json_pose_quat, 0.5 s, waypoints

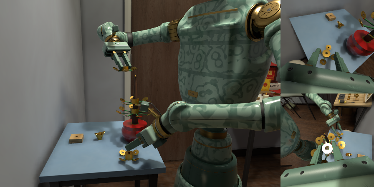R 405 -141 301, -10 72 -69, 99 13 -1, 30. L 466 75 61, 39 -67 -64, -87 -50 -1, 45. Base. Camera 744 632 383, -46 -86 -23, -88 47 2
{"right": {"position": [0.405, -0.141, 0.301], "rotation": [0.301, -0.606, -0.690, -0.258], "gripper": 0.030}, "left": {"position": [0.466, 0.075, 0.061], "rotation": [0.210, 0.782, -0.455, 0.370], "gripper": 0.045}, "base": [0.000, 0.000, 0.000]}

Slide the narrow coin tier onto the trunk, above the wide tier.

{"right": {"position": [0.409, -0.124, 0.312], "rotation": [0.308, -0.591, -0.702, -0.251], "gripper": 0.026}, "left": {"position": [0.465, 0.074, 0.061]}}
